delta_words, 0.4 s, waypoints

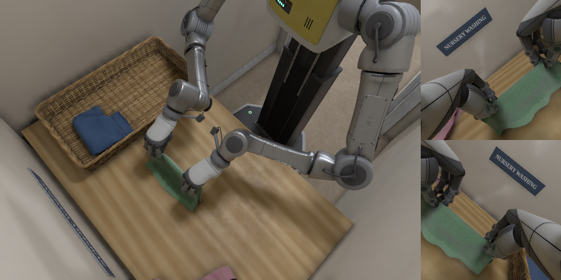R -123 999 459, -15 97 -19, -60 -24 -77, 2, tips 17 39 135, 27 56 136, 7 57 137, -11 51 132. L -11 999 343, -20 97 -14, 78 25 57, 2, tips 17 -41 135, 25 -60 136, 6 -57 136, -11 -52 132. Base. Camera 1089, 5 89 46, 100 -6 0

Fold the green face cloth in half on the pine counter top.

R right 16 down 21 away 16 tipaway 0 close 2t503522492i495486494m499491496r500501500 L right 17 down 21 away 16 tipaway 0 close 2t502482493i498512495m500506497r500500500 B500500500
